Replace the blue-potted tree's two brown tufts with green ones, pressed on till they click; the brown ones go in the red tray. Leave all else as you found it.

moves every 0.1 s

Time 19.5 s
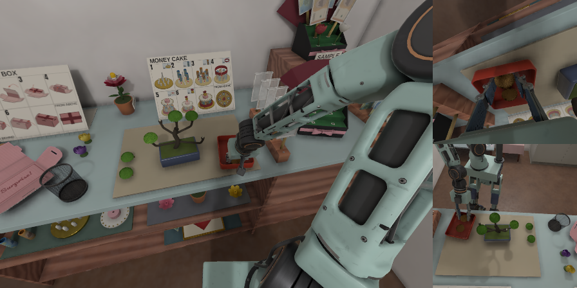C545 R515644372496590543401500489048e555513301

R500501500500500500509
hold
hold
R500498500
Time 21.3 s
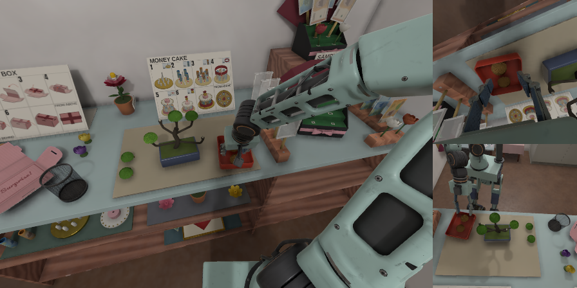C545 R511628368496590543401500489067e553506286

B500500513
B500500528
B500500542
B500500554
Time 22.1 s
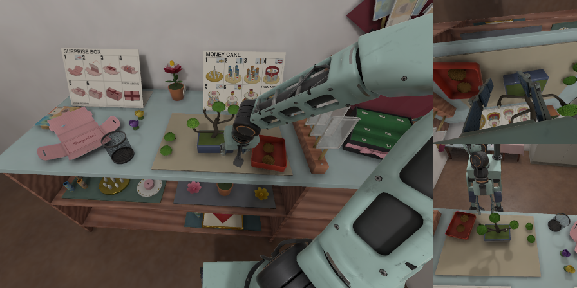C545 R511628368496590543401500489067e554506285

B500500567
B500500561
B500500551
B500500539
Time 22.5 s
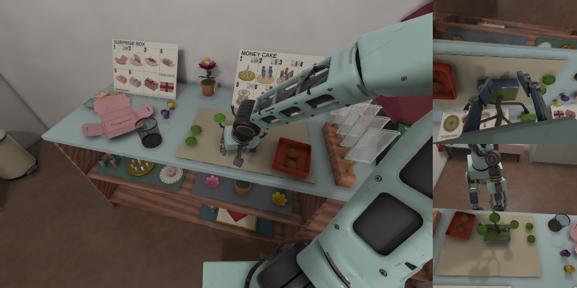C545 R511628368496590543401501490067e554506286

B500500526
B500500511
hold
hold
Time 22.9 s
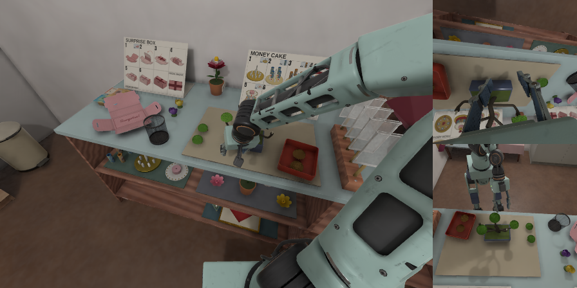C545 R511628368496590543401500489067e553506286

R494497505500499500500 B500500501
R487494511500498500500
R476495520500495500500
R467498528500492500500
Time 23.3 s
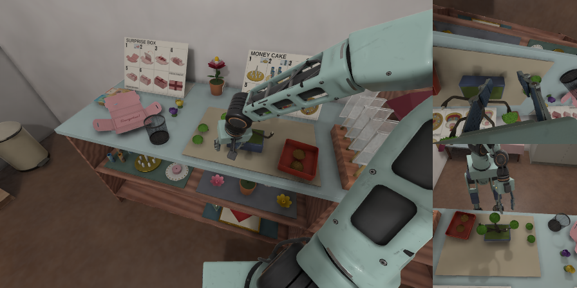C545 R503626375493590543401500484067e555509292

R461500533500491500500
R460501534500490500500
R460502534500489500500
R461504535501490501500
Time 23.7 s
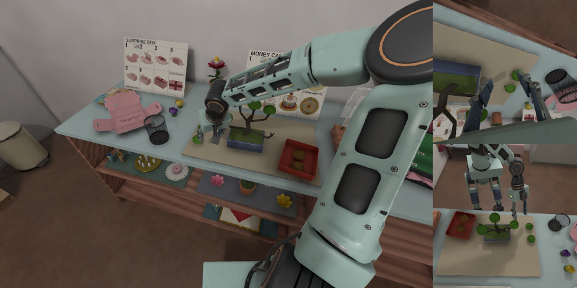C545 R486627390487591540405500469067e555519311

R462505534501492501500
R466506530501494500500
R477507521
R487508512
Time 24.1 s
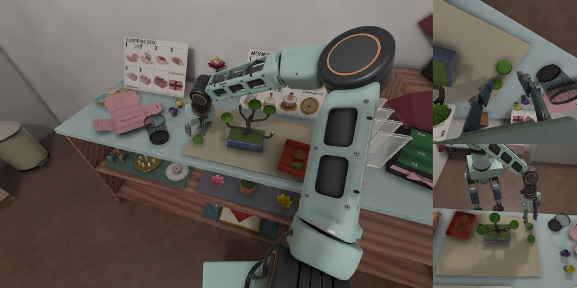C545 R474631401484591539407501462067e549530326

R494505506501500501500
R498502503
hold
hold
hold
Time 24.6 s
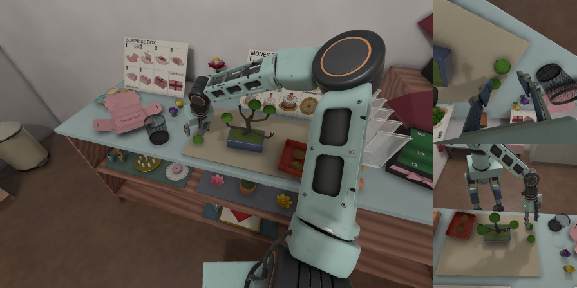C545 R472632402484590540408500462067e548532328

R500507501
R500516502500500500495
R500524502e503516512
R500528502500500500493e505520514
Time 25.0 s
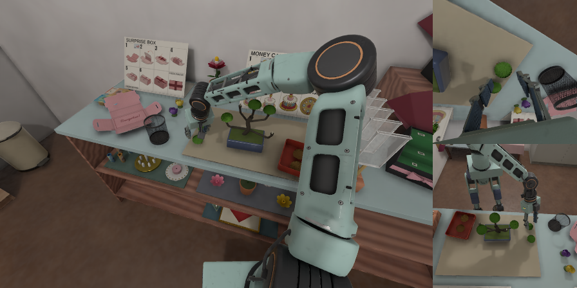C545 R473638403484590540408500462062e549535331

R501523501e504517511
R500515500e503511507
R500507500e502506504
R500503500
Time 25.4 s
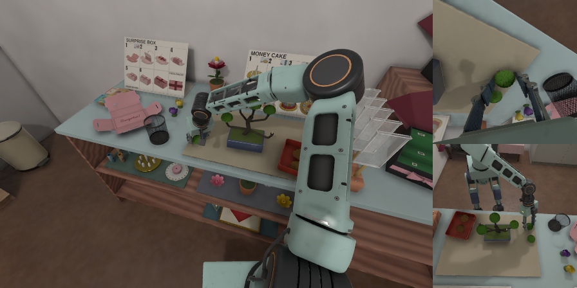C545 R473645403484590540408500462060e550541334

hold
R500500500500500500479
hold
hold
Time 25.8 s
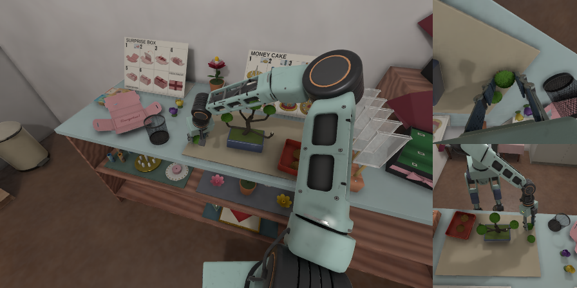C545 R473646403484590540408500462048e550541334

hold
R500498500
R500493500
R500488500
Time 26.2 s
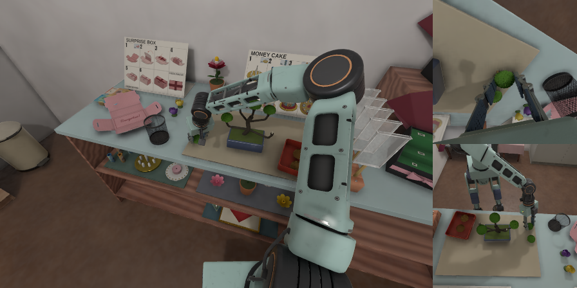C545 R473644403484590540408500462047e550540334

R500486499
R500487500
R500492500
hold
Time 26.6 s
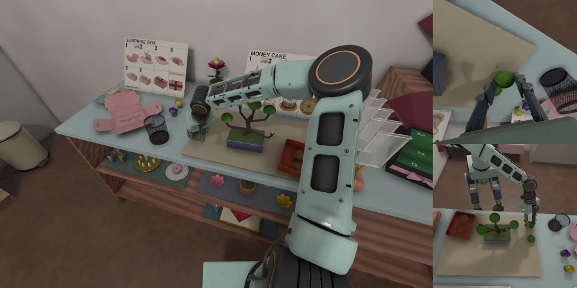C545 R473639403484590540408500462047e551538332

R500499500
hold
hold
hold
R501491501
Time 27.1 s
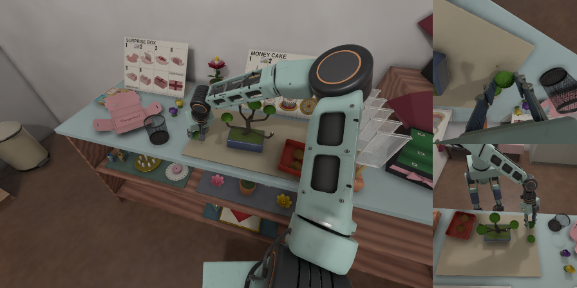C545 R473639403484590540408500462047e551538332

R503480501
R508467501
R514459503
R521455505500499500500
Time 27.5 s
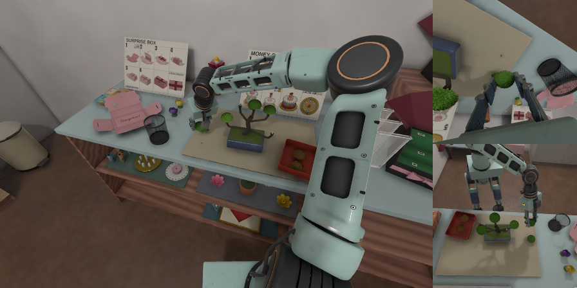C545 R477623404483590540408500462047e554533327

R526455507
R530456508499499500500
R533458508
R537460509
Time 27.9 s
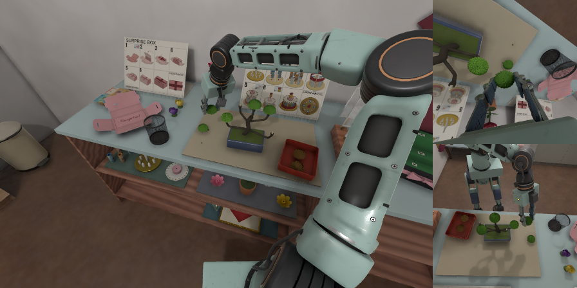C545 R491604408483590539408500460047e563530319

R540465508500499499500
R545472508
R548481507e523506487
R546490506500500500500
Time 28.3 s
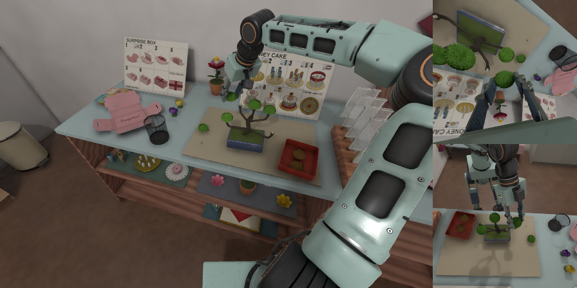C545 R511592411482590540409500459047e572530312

R539498505
R523506503
R510510501
R503508501
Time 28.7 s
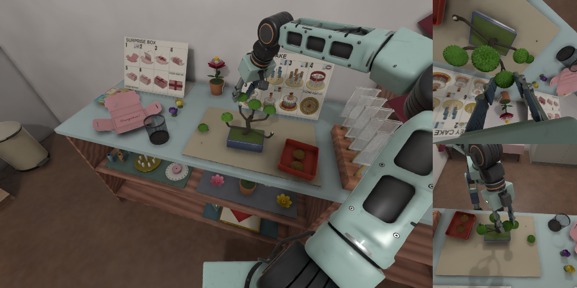C545 R519595412482590540409500459047e578532310

hold
R500501500
hold
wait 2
R499502502
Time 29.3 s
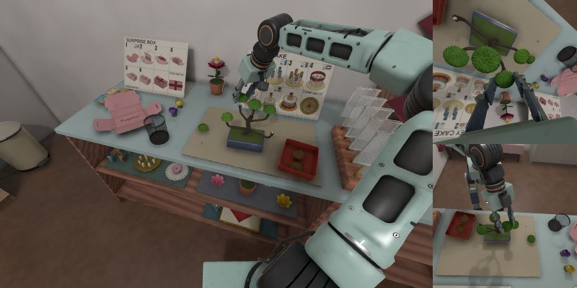C545 R520595412483590540409500459047e578532310

R498503503
R498504502
R499505501
R500507500
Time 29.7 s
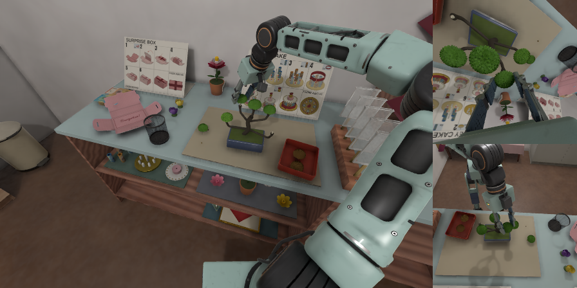C545 R519597413483590540409500459047e578533311

R500509500
R500509500
R500509500
R500509500
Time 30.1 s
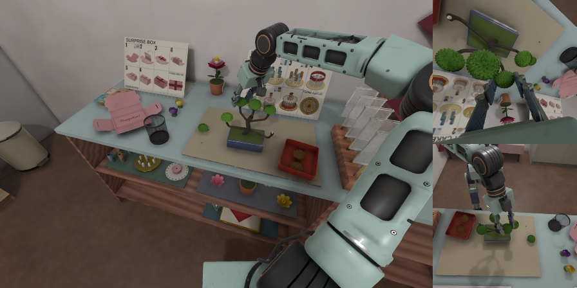C545 R519600413482590540409500459047e578534311

R500510500
R500511500
hold
hold
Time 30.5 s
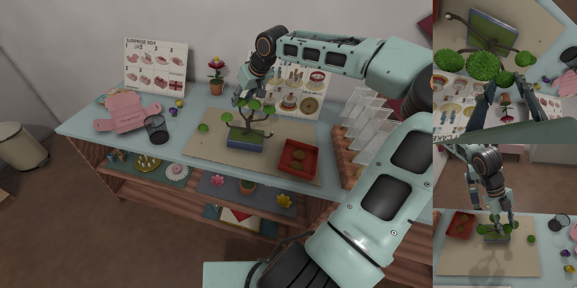C545 R519601413482589541409501459047e578534312

R500505500
R500502500498500500513
R500501500
hold
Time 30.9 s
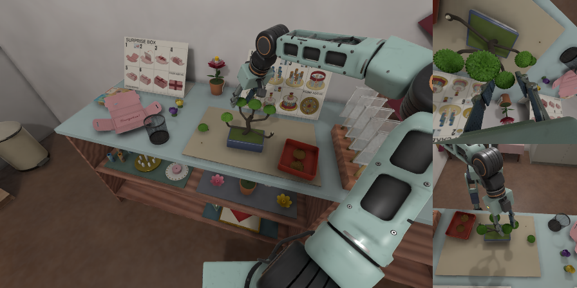C545 R519601413482590540409500459060e578534311

hold
R500498500
R500492500
R499484500
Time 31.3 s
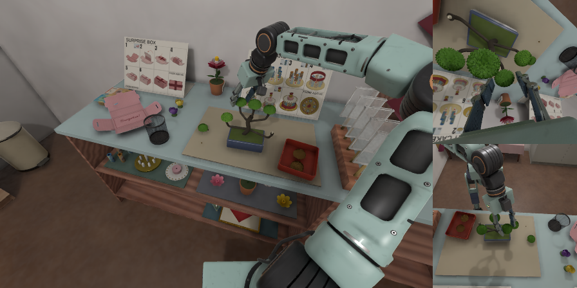C545 R519599413482590540409500459060e578534311

R496477501
R490475503
R478481508
R467490512500499500503
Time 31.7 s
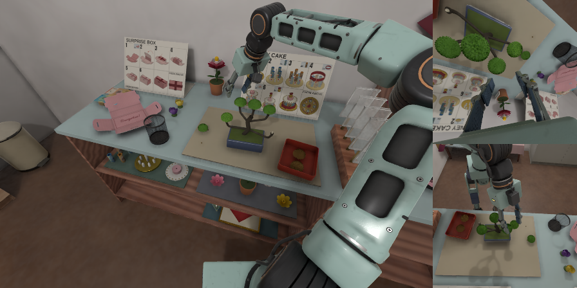C545 R512589415482590539409500459060e573531313

R459501515
R457511516500500499504
R459522514500500499500
R463531511500499500500
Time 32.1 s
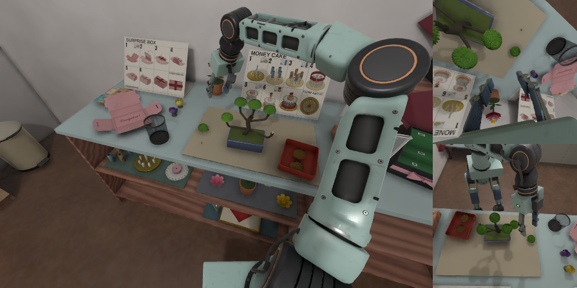C545 R494596421483591538409500458064e561534324

R470538508
R474543505500499500500e491518518
R477545503
R480546503500499500503
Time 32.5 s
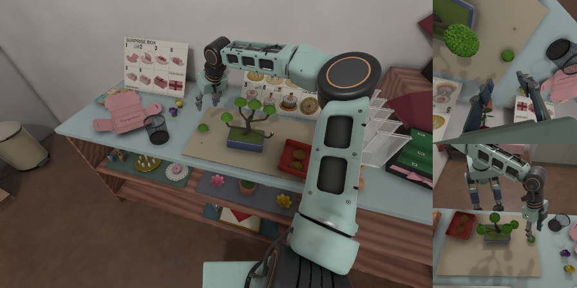C545 R483615424483591537410500457064e555541333

R482544501
R485539501
R490528501
R495518500
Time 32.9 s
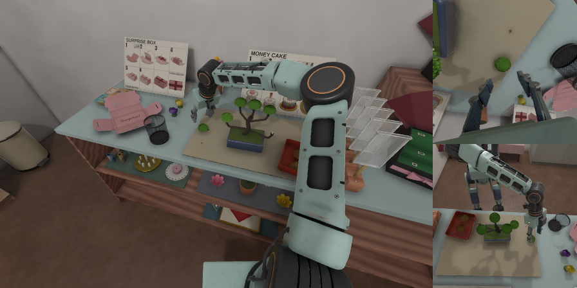C545 R477630424483591537410500457067e551548338

R498509500
hold
R500501500
hold
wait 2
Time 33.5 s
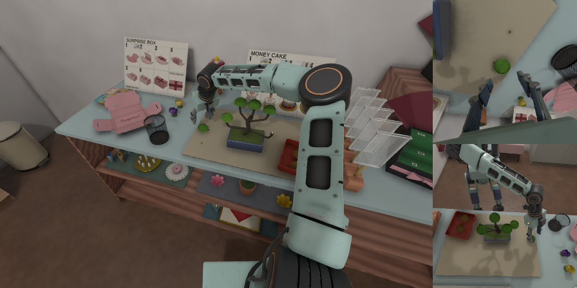C545 R477632424482591537410500457067e551549339

R501507500
R502515499500499500495
R502524499
R502527499500500500495
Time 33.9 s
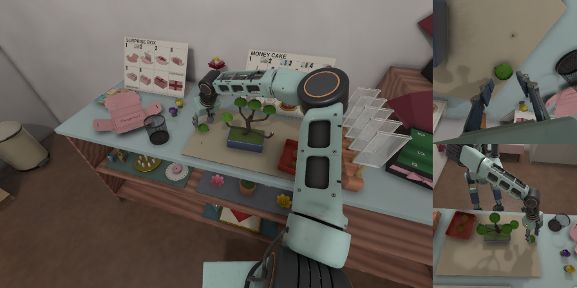C545 R478640424482591537410500456060e551551340

R500522499
R500516499
R500507500
R500502500
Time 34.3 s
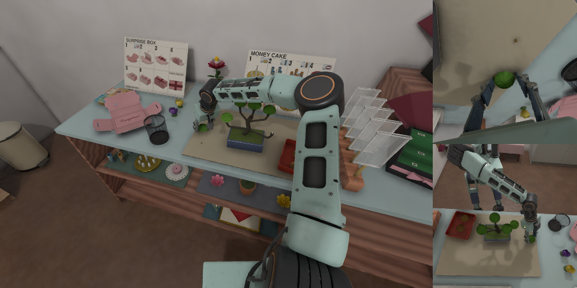C545 R478645423482591537410500456060e551554341

hold
R500500500500500500478
hold
hold
hold
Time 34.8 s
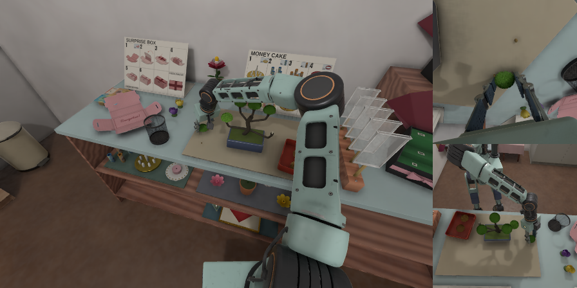C545 R478645423482591537410500456048e551554341

hold
hold
R500497500
R500490500
R500486500
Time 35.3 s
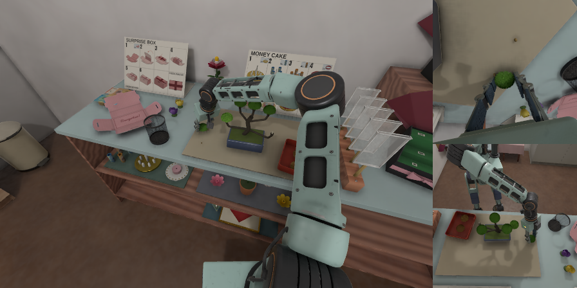C545 R478644423482591537410500456048e551553341

R500486500
R500490501
R500495500
R500498500
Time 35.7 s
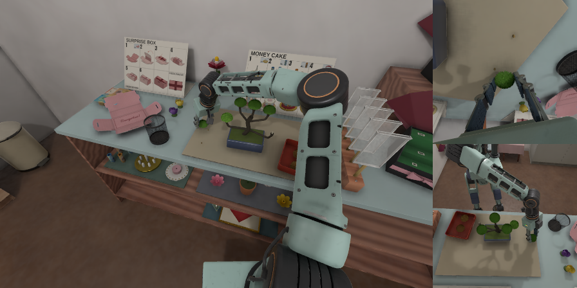C545 R478639424482591537410500456048e551551340

hold
hold
hold
R500491499
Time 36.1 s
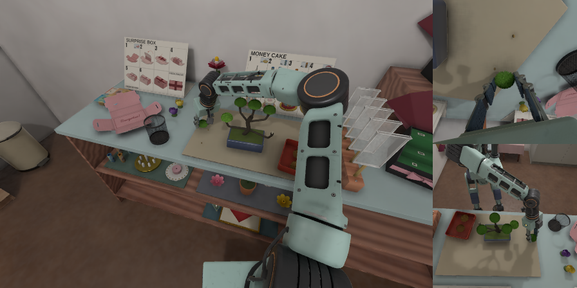C545 R478638424482591537410500456048e551551340

R501480498
R505467495500502500500
R509458492500504500500
R513453486500505500500
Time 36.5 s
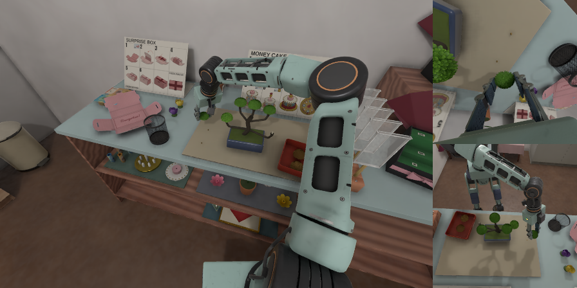C545 R481623421483591538409500460048e553544335

R518453481499506500500
R523457477499507500500
R526460474499508500500
R529463471500509500500
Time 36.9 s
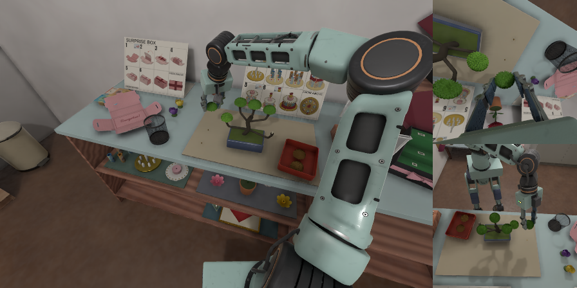C545 R491604410487591540405500470048e559531322

R530466470499509500500
R533468469499509500500
R536471469499509500500
R539473471499510500500
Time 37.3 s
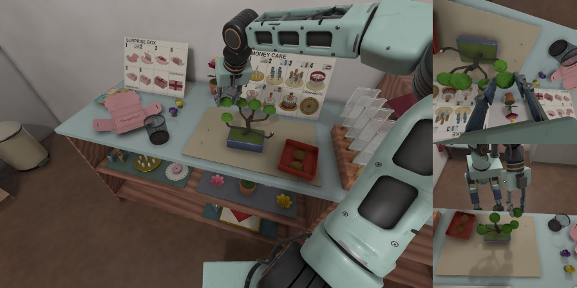C545 R505590397493591541401500483048e565519304

R541475474499510500500e514487461
R545478479499509500500e516493464
R550483483499509500500e516497467
R553490489499509499500e517501474
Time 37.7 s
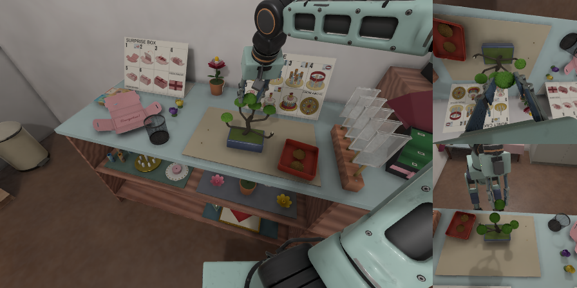C545 R525581388498591542400500497048e572515287

R553498495499508499500e517504481
R548510500499507500500e515506486
R541522502500506500500e513507491
R532535502500505499500e511507496
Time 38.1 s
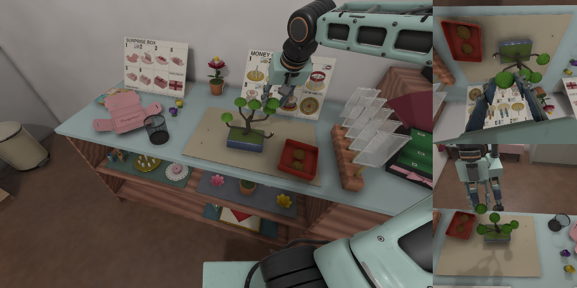C545 R545588388503591541400500507048e579518280

R524546501500505499500e509507500
R514550501e507507504
R507546500e506506507
R503535500
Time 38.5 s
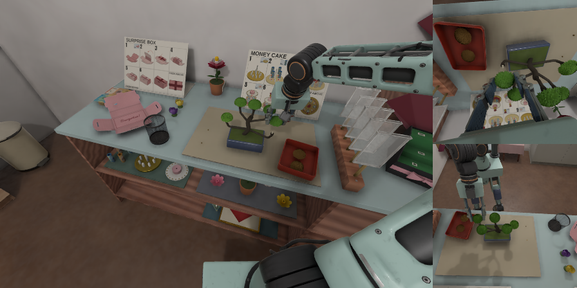C545 R551608388505591541401501511048e582521282

R501522500
R500510500
R500504499
hold
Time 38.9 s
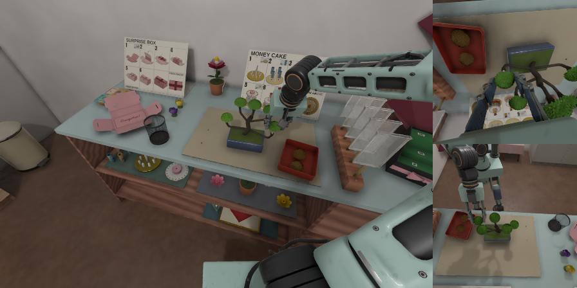C545 R551613388505591541401500510048e583522284

R500501500
hold
hold
hold
R500503500
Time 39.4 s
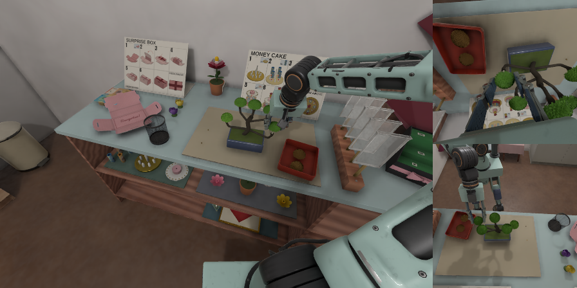C545 R551613388505591541401500510048e583522284

R500507500
R500509501
R499509501
R499509500
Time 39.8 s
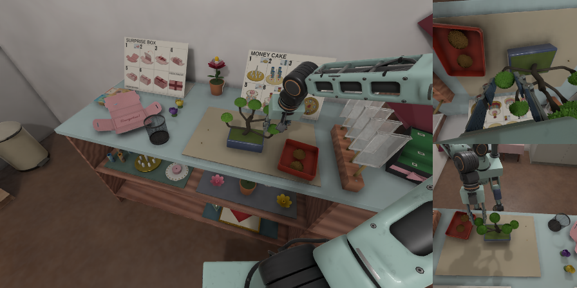C545 R550617388505591541401500510048e583522286

R500509499
R500509500
R500510499500500500500
hold
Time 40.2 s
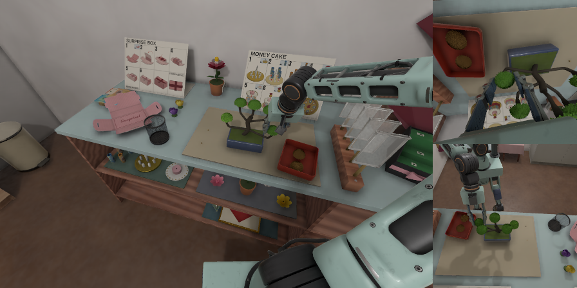C545 R550618389504590542401500510048e583522287

R500510499
hold
hold
R500513500
R500515500
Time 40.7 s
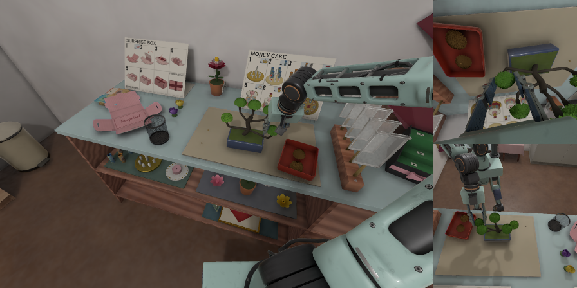C545 R550618389505590543401500510048e583522287

hold
hold
hold
R500516500
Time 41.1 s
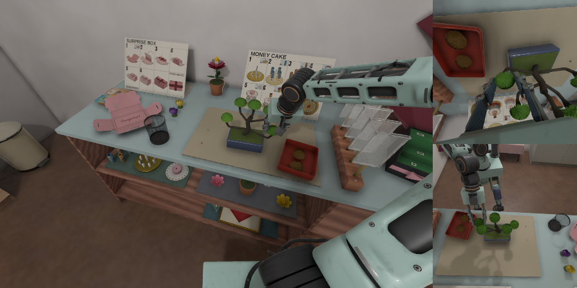C545 R550619389505590543401501510048e582522287

R500520500
hold
hold
R500508499
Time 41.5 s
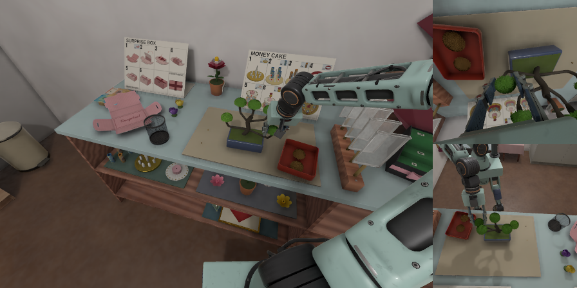C545 R550622389505590542401500510047e583523288

hold
hold
R500504499
R500501499
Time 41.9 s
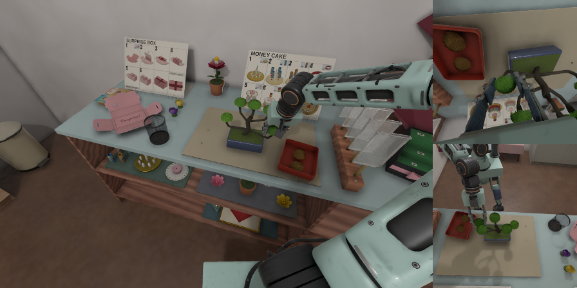C545 R550622388505591542401500510047e583523287

hold
hold
R500501500500500500511
hold
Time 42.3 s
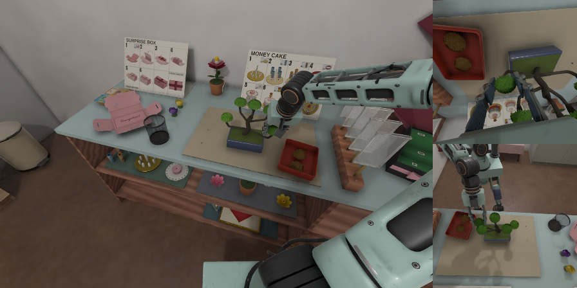C545 R550621388505591541401501510047e583523287

hold
hold
R500499500
R500494500
